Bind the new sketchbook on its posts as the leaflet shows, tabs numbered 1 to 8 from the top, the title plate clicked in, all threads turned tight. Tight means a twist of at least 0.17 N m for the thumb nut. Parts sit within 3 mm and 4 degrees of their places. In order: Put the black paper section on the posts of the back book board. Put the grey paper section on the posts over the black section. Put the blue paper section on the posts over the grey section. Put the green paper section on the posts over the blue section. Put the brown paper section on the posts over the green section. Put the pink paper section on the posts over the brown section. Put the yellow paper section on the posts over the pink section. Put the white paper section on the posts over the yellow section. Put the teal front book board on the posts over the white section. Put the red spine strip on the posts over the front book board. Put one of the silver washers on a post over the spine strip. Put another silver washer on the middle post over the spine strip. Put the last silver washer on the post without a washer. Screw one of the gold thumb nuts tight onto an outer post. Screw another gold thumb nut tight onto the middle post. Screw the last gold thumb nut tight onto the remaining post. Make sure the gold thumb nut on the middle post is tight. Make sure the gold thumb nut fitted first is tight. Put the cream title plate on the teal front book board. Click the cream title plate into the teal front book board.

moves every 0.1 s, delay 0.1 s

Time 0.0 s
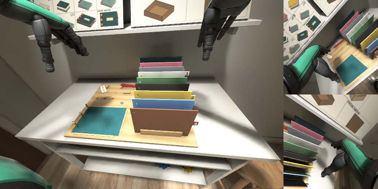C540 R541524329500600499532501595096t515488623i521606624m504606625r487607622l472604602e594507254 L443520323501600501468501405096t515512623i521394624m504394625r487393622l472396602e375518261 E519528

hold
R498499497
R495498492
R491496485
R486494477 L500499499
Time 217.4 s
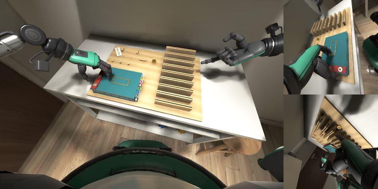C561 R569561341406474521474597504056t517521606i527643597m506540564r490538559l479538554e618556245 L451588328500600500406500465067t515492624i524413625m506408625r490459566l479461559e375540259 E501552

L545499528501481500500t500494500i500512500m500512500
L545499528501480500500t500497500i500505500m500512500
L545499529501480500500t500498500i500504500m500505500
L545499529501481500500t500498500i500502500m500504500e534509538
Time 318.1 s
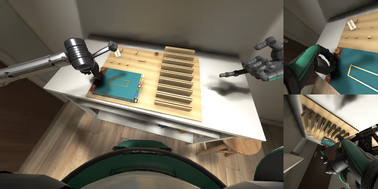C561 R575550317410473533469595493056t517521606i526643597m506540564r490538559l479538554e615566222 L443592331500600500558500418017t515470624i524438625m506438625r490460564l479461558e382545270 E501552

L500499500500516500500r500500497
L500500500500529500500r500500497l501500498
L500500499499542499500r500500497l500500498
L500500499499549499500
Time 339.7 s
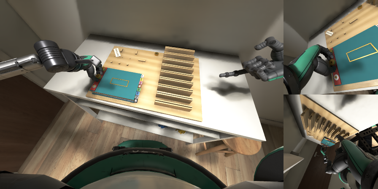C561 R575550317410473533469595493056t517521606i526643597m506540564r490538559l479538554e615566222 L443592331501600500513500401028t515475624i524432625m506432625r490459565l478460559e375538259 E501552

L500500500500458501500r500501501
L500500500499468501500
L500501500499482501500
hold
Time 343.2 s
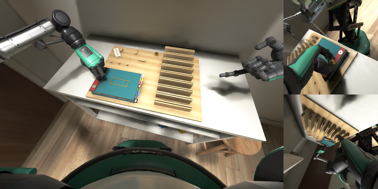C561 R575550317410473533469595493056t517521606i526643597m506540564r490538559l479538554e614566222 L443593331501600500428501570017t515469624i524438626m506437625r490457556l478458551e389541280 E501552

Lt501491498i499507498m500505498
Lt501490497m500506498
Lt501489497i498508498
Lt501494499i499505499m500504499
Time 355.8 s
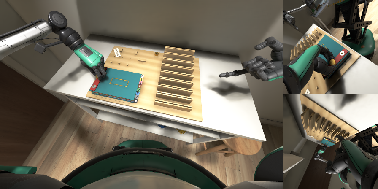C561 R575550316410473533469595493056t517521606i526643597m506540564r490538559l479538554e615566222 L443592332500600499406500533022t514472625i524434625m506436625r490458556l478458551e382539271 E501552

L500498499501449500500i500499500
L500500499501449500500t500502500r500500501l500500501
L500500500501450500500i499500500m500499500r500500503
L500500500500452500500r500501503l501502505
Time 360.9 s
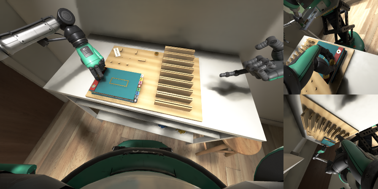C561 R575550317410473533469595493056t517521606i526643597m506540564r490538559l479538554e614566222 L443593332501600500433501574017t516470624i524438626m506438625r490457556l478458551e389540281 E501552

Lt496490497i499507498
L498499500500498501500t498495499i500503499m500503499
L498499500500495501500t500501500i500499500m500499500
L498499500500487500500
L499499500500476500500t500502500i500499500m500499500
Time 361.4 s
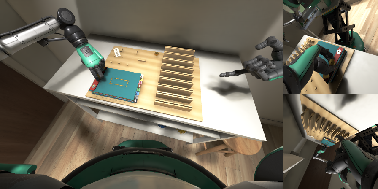C561 R575550317410473533469595493056t517521606i526643597m506540564r490538559l479538554e614566222 L442593332500600500429500571019t516471624i524436626m506436626r490457556l478458551e388540279 E501552

L500498499500464500500t500502500i500498500m500499500e479494475
L500497499500454500500t500504500i500497500m500498499
L500497500500450500500t500502500i500497500m500498499
L500499499500449500500
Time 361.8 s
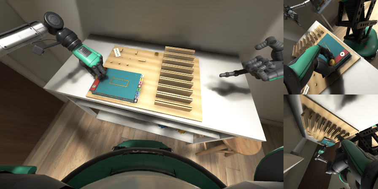C561 R575550317410473533469595494056t517521606i526643597m506540564r490538559l479538554e615566222 L442592332500600500406500533024t516473624i524434626m506434626r490457556l478458551e381539271 E501552

L501500499500449500500i500498500m500498500r500501501l500500501
L502499499501449500500r500502504
L502500499501451500500r500501503l501502505
L501501500501454499500m501500500r500501506l500501503
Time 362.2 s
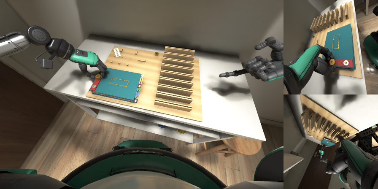C561 R575550317410473533469595493056t517521606i526643597m506540564r490538559l479538554e615566222 L442592332499600499411499453028t516474624i524432626m506432625r490458558l478459552e373534254 E501552

L501501500501460499500t499501500r500501505l501503504
L501501500501466499500r500500504l501502503
L501500500501477500500r500500502l501501503
Lr500500502
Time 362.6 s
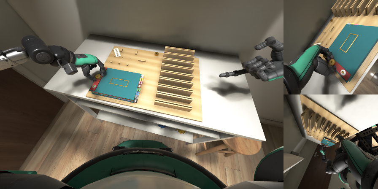C561 R575550317410473533469595493056t517521606i526643597m506540564r490538559l479538554e615566222 L442593332500600500448500414028t515475624i524431626m507432625r490459564l479462557e371533250 E501552

L500499501500498500500
Ll500499501
hold
hold
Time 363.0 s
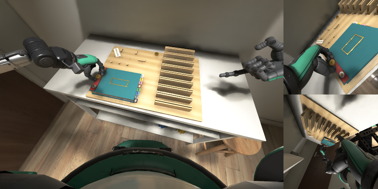C561 R575550317410473533469595493056t517521606i526643597m506540564r490538559l479538554e615566222 L443593332500600500452500412028t515475624i524431626m507432625r490459565l479461559e372534251 E501552

hold
Lr500501501
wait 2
Lt500497500i500506499m500504500
Lt500496500i500507499m500505500
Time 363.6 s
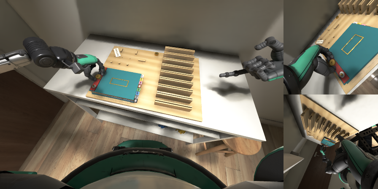C561 R575550317410473533469595493056t517521606i526643597m506540564r490538559l479538554e615566222 L442593332500600500452500412028t515475624i524432626m507432625r490460566l479461559e372534251 E501552

Lt500496500i500506500m500505500
Lt500496500i500505500m500505500
Lt500501500i500499500m500503500
Lt501490497i499505498m499505497r500500499
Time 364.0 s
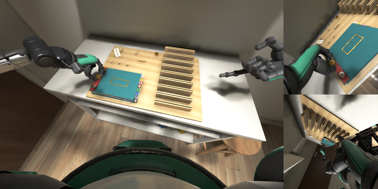C561 R575550317410473533469595493056t517521606i526643597m506540564r490538559l479538554e615566222 L443593332500600500452500412020t515472624i524437626m507437626r490460566l479461559e371534251 E501552

Lt503475491i498512495m499511494r500500497l500500498
Lt504468487i497516494m499515492l501500497
L500500499500503500500t502475491i498512496m500512495r500500497
L500500499500513500500i497513496r500500497l501499498
L500500500500520500500r500500497l500500498
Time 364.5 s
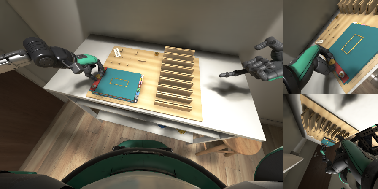C561 R575550317410473533469595493056t517521606i526643597m506540564r490538559l479538554e615566222 L442593332500600500449500414015t516469624i524439625m506438625r490460563l479461556e372533250 E501552

L500500500500517500500t502474490i497514495m499513494r500500497l500500498
L500500499500514500500t501471488i498516494m499514494r500500497l500500498
L500500499499519500500t500467485i498518493m499515493l500499498
L500500499499523500500t499466484i497519492m500516492r500499498l500499498e502499508
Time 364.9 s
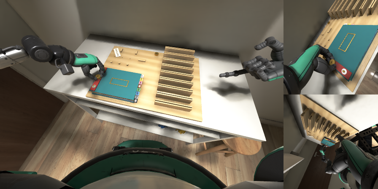C561 R575550317410473533469595493056t517521606i526643597m506540564r490538559l479538554e615566222 L442593332500600500429500430015t519468624i524439625m505439625r490460559l479460554e372534252 E501552

L500500499500515499500r500499498l500499498
hold
L500500499500501500500t498466484r499499499l500499499
hold
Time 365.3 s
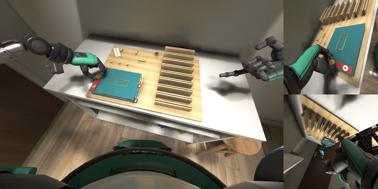C561 R575550317410473533469595493056t517521606i526643597m506540564r490538559l479538554e615566222 L442593332501600500418501443014t519468624i523439625m506439625r490459557l478459551e372533253 E501552

hold
Lt497466484r500498499
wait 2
L500500499500510500500
L500500499500520500500t496466484
L500500499500524500500
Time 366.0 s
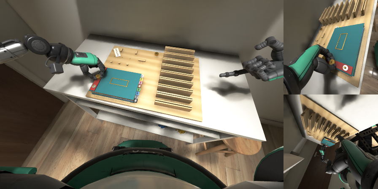C561 R575550317410473533469595493056t517521606i526643597m506540564r490538559l479538554e615566222 L442593332500600500413500451014t518468624i523439625m506439625r490457556l478458551e373534255 E501552

L500500499500522500500
L500500500500514500500t495466483
L500500500500506500500
hold
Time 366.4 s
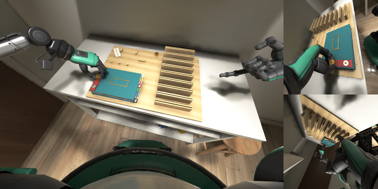C561 R575550317410473533469595493056t517521606i526643597m506540564r490538559l479538554e615566222 L443593332500600500404500474015t518468624i523439625m506439625r490457556l478458551e374535258 E501552

hold
hold
Lt494466484
hold
hold
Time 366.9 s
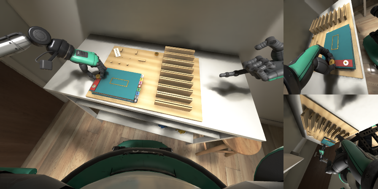C561 R575550317410473533469595493056t517521606i526643597m506540564r490538559l479538554e615566222 L443593332500600500404500474015t517468624i523439625m506439625r490457556l478458551e374535258 E501552

L499500500500510500500
L499500500500520500500
L500500500500524500500
L500500500499522500500
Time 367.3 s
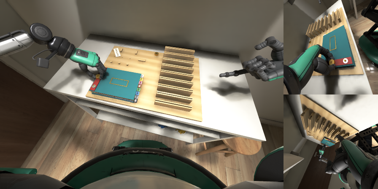C561 R575550317410473533469595493056t517521606i526643597m506540564r490538559l479538554e615566222 L442593332500600500400500495015t516468624i523439625m507438625r490457556l478458551e376537262 E501552

L500499500499514500500t494467484
L500499500500506500500
hold
hold
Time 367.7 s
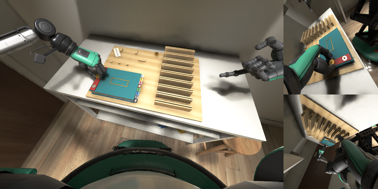C561 R575550317410473533469595493056t517521606i526643597m506540564r490538559l479538554e615566222 L443593331500600500400500507015t516468624i523439625m507438625r490457556l478458551e378538265 E501552

hold
hold
hold
L499499500t493466484i498518493
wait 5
L499499500500511500500
L499499500500520500500t492467484e509500516
L499499500500524500500
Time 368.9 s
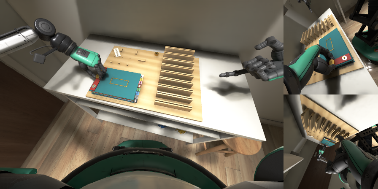C561 R575550317410473533469595494056t517521606i526643597m506540564r490538559l479538554e615566222 L442593331501600500401501516015t515468624i523439625m507438625r490457556l478458551e379538268 E501552

L499499501500523500500
L500499501500515500500
L500499501
L500499501500502501500i498514494m499519491
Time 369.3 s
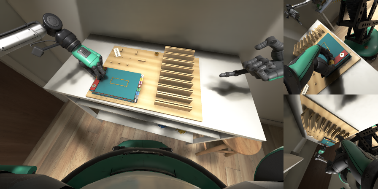C561 R575550317410473533469595494056t517521606i526643597m506540564r490538559l479538554e615566222 L442593331501600500408501540014t514468624i523442625m506437625r490457556l478458551e382539272 E501552

hold
hold
Li498511496m499520491
hold
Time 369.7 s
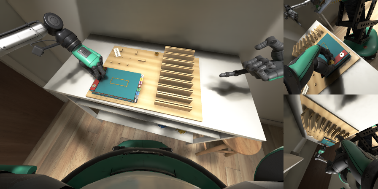C561 R575550317410473533469595494056t517521606i526643597m506540564r490538559l479538554e615566222 L442593331500600499408500540013t514467623i525443624m505436625r490457556l478458551e382539273 E501552

hold
L501499501500510500500i497508496m501521489
L500499501500519500500
L500499501500524500500
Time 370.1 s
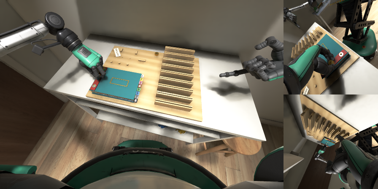C561 R575550317410473533469595494056t517521606i526643597m506540564r490538559l479538554e615566222 L442593331500600499414501552012t513467623i524444623m510435626r490457556l478458551e384539275 E501552

L500499502501523500500
L503498503501515500500t497470486m493522490
Lt498471485i500501500m493523489
Li500498502m495525488
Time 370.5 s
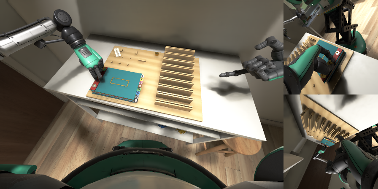C561 R575550317410473533469595494056t517521606i526643597m506540564r490538559l479538554e615566222 L441593331500600499427500569006t512464622i522451620m506434626r490457556l478458551e388540279 E501552

Lt499473487i499505498m499523489
Lt499480491i499505497m498518492
Lt498493498i500501499m497507498
Lt498500500i501497501m499500500
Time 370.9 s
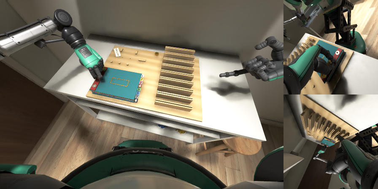C561 R575550317410473533469595494056t517521606i526643597m506540564r490538559l479538554e615566222 L441593331500600499428500569006t514464623i522453620m508434626r490457556l478458551e388540279 E501552

Lt498501500i501496501m499499500
Lt498501499i501496501m499498499
L503499502500500500500t498501499i500495501m499498499
Lt498505500i501489503m499496500r500501501l500501501
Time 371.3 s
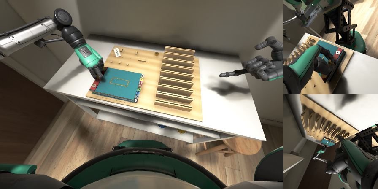C561 R575550317410473533469595494056t517521606i526643597m506540564r490538559l479538554e615566222 L441593331500600500428500569012t514467623i523450620m507431626r490457556l478458551e388540279 E501552

Lt500507501i502484505m499497500r500503503l500500503
Li502479505m500499499r500502506l501502505
Lt502504501i501477505m500502499l500501503
Li500477505m500503500r500500503l501502503
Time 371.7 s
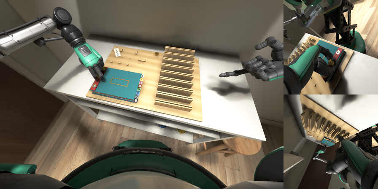C561 R575550317410473533469595494056t517521606i526643597m506540564r490538559l479538554e615566222 L442592332500600500428500569029t514474624i524431625m506429625r490460561l478460555e388540280 E501552

Li499497501r500500502l501501503
L500500499i500506499r500500502l501501503
Li500508499m500501500r500500502
Lr500500502l500500502
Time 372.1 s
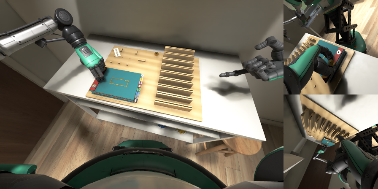C561 R575550317410473533469595493056t517521606i526643597m506540564r490538559l479538554e615566222 L442593331500600500428500569029t515475624i524430625m506431626r490460564l479461559e388540279 E501552

Li500502500r500500502
hold
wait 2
L500500500500498500500
L500500500500495500500
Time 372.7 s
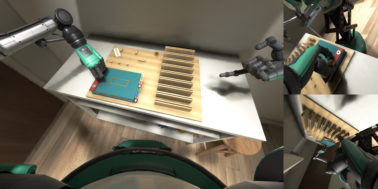C561 R575550317410473533469595493056t517521606i526643597m506540564r490538559l479538554e615566222 L442593331500600500427500568028t515475624i524432625m506432626r490460566l479461560e388540279 E501552

L500499500500487500500
L500498500500477500500e486495484
L500498499501465500500
L501497499501457500500
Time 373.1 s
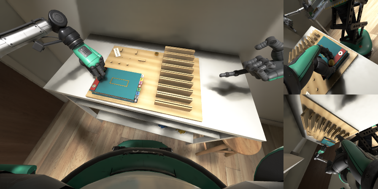C561 R575550317410473533469595493056t517521606i526643597m506540564r490538559l479538554e615566222 L442592331500600500409500542028t515475624i524432625m506432626r490460566l479461560e383539273 E501552

L501498499500453500500
L501499499500453499500
L501500500501453500500
L501500500501453500500
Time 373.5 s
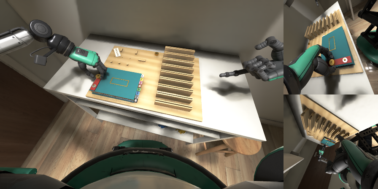C561 R575550317410473533469595493056t517521606i526643597m506540564r490538559l479538554e615566222 L442592331499600499403499475028t515475624i524432625m506432626r490460566l479461560e374536259 E501552

L501500500501454500500
L500501500500456500500
L501501500500461499500
L501501500501467499500
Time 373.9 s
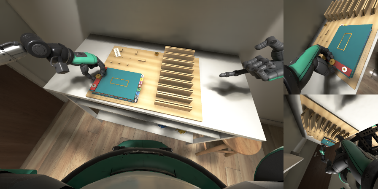C561 R575550317410473533469595494056t517521606i526643597m506540564r490538559l479538554e615566222 L442592331500600499436500423028t515475624i524432625m506432626r490460566l479461560e372533251 E501552

L500500501501478500500
L500500500
L500500500500498500500
hold
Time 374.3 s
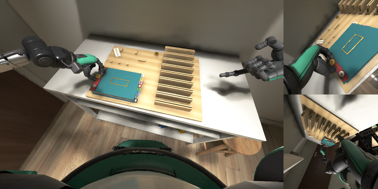C561 R575550317410473533469595493056t517521606i526643597m506540564r490538559l479538554e615566222 L442593332500600500452501412028t515475624i524432625m506432626r490460566l479461560e371533250 E501552

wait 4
L501500500
hold
L501500500
hold
hold
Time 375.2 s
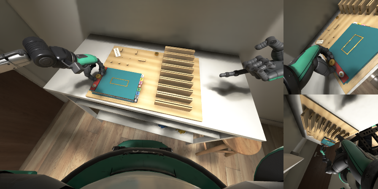C561 R575550317410473533469595493056t517521606i526643597m506540564r490538559l479538554e615566222 L443593332500600500452500412028t515475624i524432625m506432626r490460566l479461560e372533251 E501552

L500499500
Lt500499500i500502500m500503499
Lt500497500i500505500m500506499
Lt500496500m500505500
Li500505500m500504500
Lt500497500i500505500m500499500
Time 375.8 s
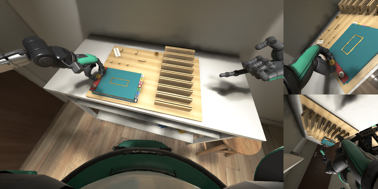C561 R575550317410473533469595493056t517521606i526643597m506540564r490538559l479538554e615566222 L443592332500600500452500412020t515472624i524437626m506437625r490460566l479461560e372533251 E501552

Lt501500500i500501500m500501500
Lt501486496i499506497m500507497r500500499l500500498
Lt503475491i498512495m500513495r500500497l501500497
L500500500500502500500t503474490i498513495
L500500500500511500500i498513496m499513495r500500497l501499497
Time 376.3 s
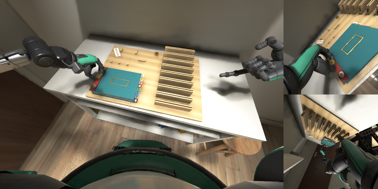C561 R575550317410473533469595493056t517521606i526643597m506540564r490538559l479538554e615566222 L443593332500600500451500413016t515469623i524438625m507438625r490460564l479461557e372533251 E501552

L500500499499520500500t503474490i498514495r500500497
L500500499500518500500m499513494r500500497l500500498e501496503
L501500500500513500500t502474489i497516494r500500497l500500498
L500499500500517500500t501470487i496516494m500514493l500500498
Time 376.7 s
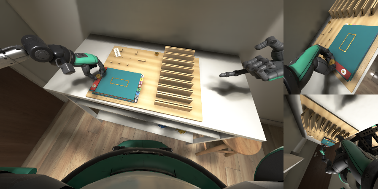C561 R575550317410473533469595493056t517521606i526643597m506540564r490538559l479538554e615566222 L443593332500600500432500427014t517468623i525438625m505439625r490460560l479461555e372532251 E501552

L500499499500523500500r500499497l500499498
L501499499500517499500t500467484i496519492m500516492l500499498
Lt498468485i497520492
L501499499500502500500r500499499l500499499
